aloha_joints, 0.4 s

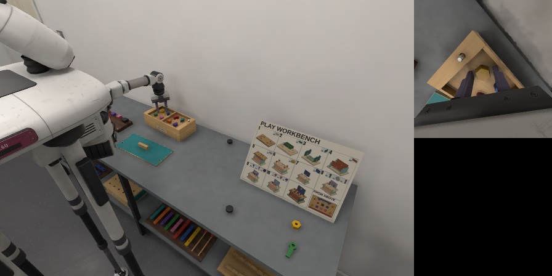R joints -58 94 98 64 82 85 -62, 820 287 903, 0 -1 -100, 83 -55 0, 42. Torso joints 656. Base. Camera -51 -714 1651, 64 47 -61, 58 -81 -3
[-1.013, 1.642, 1.715, 1.115, 1.435, 1.475, -1.075, 0.38, 0.656, 0.000, 0.000, 0.000]

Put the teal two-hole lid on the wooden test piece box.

[-1.014, 1.643, 1.715, 1.116, 1.434, 1.475, -1.075, 0.29, 0.656, 0.000, 0.000, 0.000]
